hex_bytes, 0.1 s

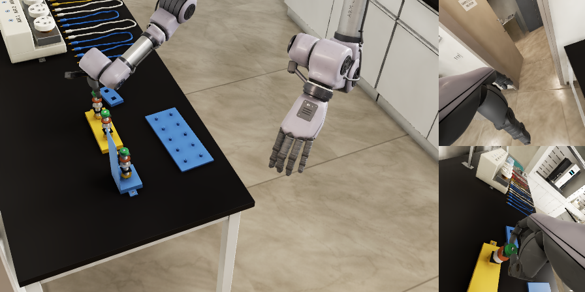R -341 1159 1404, 0 100 0, -15 0 99, 9, tips 8 29 108, 22 60 110, 5 45 63, -12 43 56, -28 40 51. L 204 865 874, 0 100 0, 55 0 84, 96, tips 15 12 123, 26 -105 124, 5 -106 125, -16 -106 122, -40 -102 103. Base. Camera 1285, 4 70 71, 100 -5 0

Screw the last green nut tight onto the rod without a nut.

800800800800800800FFF800800800800800800800800800800800800800800800800800800800800800000800800800800800800800800800800800800800800800800800800
